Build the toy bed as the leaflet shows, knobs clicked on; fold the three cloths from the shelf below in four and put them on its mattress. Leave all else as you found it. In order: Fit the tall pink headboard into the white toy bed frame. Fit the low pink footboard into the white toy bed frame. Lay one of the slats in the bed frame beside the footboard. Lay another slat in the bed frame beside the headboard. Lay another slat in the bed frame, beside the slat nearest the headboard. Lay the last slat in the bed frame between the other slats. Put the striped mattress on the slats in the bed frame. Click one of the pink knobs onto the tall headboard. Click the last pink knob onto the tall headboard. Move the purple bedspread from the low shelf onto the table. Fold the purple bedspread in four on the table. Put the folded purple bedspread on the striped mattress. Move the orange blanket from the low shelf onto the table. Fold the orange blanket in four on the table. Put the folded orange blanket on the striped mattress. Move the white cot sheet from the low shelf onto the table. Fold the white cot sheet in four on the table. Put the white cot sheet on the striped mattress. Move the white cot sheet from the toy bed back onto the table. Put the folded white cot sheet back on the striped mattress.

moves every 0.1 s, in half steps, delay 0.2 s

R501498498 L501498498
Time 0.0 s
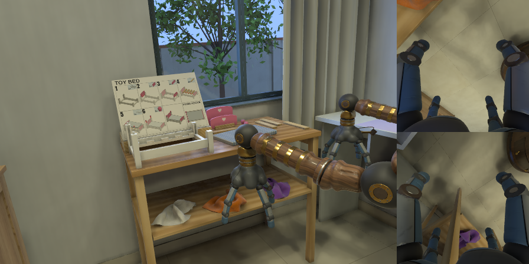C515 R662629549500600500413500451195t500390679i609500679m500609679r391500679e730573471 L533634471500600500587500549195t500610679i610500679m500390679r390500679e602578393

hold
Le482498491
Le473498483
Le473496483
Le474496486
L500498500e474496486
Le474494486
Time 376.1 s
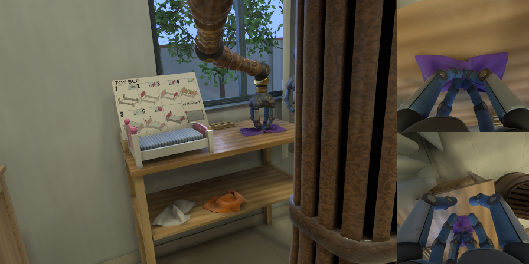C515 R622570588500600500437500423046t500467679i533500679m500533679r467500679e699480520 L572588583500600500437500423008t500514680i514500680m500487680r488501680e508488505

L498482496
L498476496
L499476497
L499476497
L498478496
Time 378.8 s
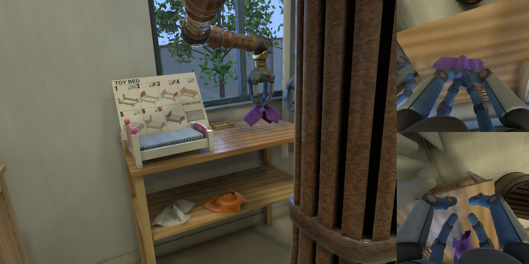C515 R622570588500600500437500423046t500467679i533500679m500533679r467500679e699480520 L570556581500600500439500421008t500514680i514500680m500487680r488501680e497473508

L484454485500486500500
L483456482499486502500
L483458482497486501500
L485462486498488499500
L488468490500490500500
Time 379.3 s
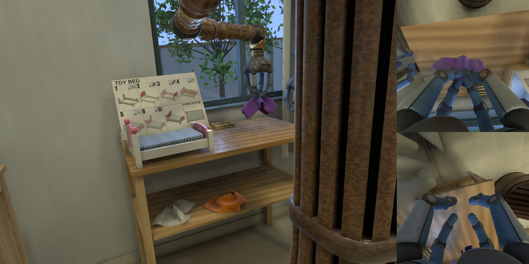C515 R622570588500600500437500423046t500467679i533500679m500533679r467500679e699480520 L566544577499600500450500413008t500514680i514500680m500487680r487501680e489467508

L489476491500492500500e497486501
L494482491500494500500e502490501
Le506498502
hold
hold
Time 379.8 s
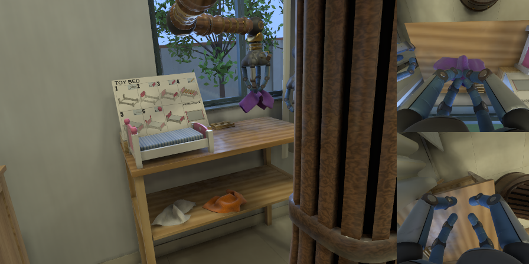C515 R622570588500600500437500423046t500467679i533500679m500533679r467500679e699479520 L564537575500600500457500410008t500514680i514500680m500487680r487500680e485463507

hold
hold
hold
hold
hold
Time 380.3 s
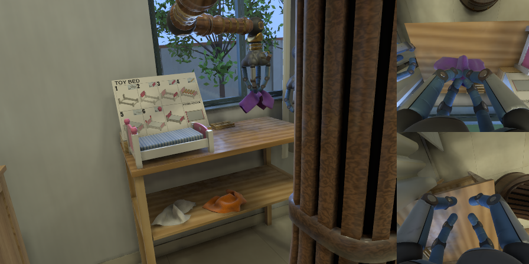C515 R622570588500600500437500423046t500467679i533500679m500533679r467500679e699479520 L564538575500600500457500410008t500514680i514500680m500487680r487500680e485463507

hold
hold
hold
hold
hold
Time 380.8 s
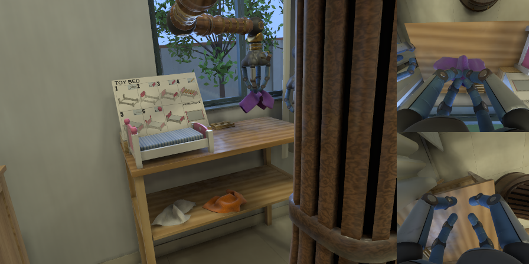C515 R622570588500600500437500423046t500467679i533500679m500533679r467500679e699479520 L564538575500600500457500410008t500514680i514500680m500487680r487500680e485463507

hold
hold
L488494492
L477492488499500502500
L466490483
L459488479498500503500e473488494
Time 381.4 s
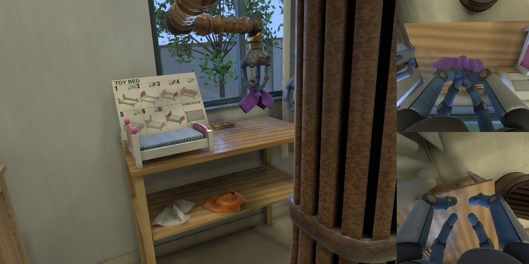C515 R622570588500600500437500423046t500467679i533500679m500533679r467500679e699479520 L563537575499600500457500410008t500514680i514500680m500487680r487500680e484463507

L449484472497500505500
L439482468498500506500
L436480466498500506500
L436482466497500505500
L435482468497500505500e455488481
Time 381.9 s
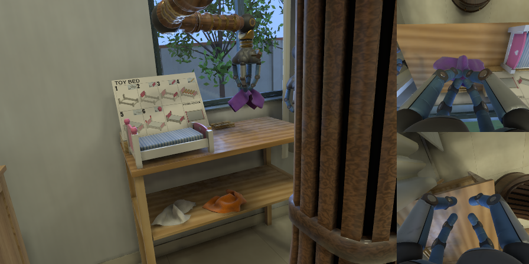C515 R622570588500600500437500423046t500467679i533500679m500533679r467500679e699480520 L549534568495600499457497410008t500514680i514500680m500487680r487500680e473460504

L435482468496498507500e459482483
Re497500505 L436482466496498507500e461484480
L438482467496500507500e461488480
L437478469497500505500e459482479
L436484466497500505500
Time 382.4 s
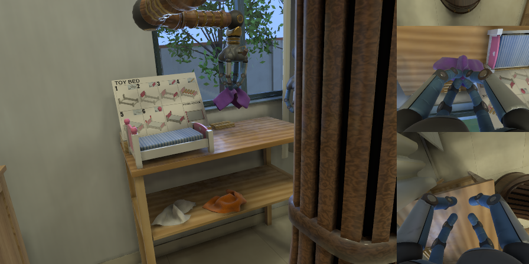C515 R622570588500600500437500423046t500467679i533500679m500533679r467500679e699480520 L532529560490599497458493410008t500514680i514500680m500487680r487500680e458457497

L436482466496500507500
L436484466496500507500
L435488468497500508500
L435492468495500511500e471484479
L437496469493500515500e482478484
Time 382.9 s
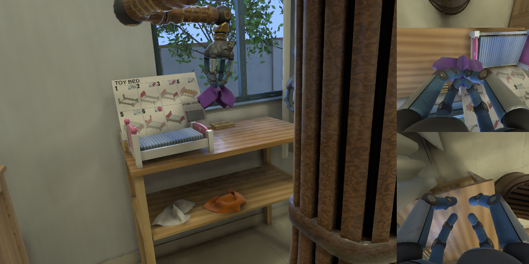C515 R622570588500600500437500423046t500467679i533500679m500533679r467500679e699480520 L514525551485599495458489410008t500514680i514500680m500487680r487500680e445453489

L436500471493500519500e489458488
L436504471493500519500e497450493
L436500471493500519500e495458492
L435506468493500519500e495470492
L433506471494500520500e502456494
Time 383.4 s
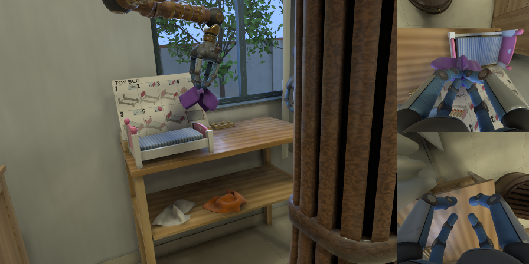C515 R622570588500600500437500423046t500467679i533500679m500533679r467500679e699479520 L497525544472595490460479411007t500514680i514500680m500487680r487500680e438443484

L433504471494498520500e503458495
L436504471493498519500e499480494
L436504471493500519500e498492496
L436506471493500519500e497486493
L434506470493500519500e508466498
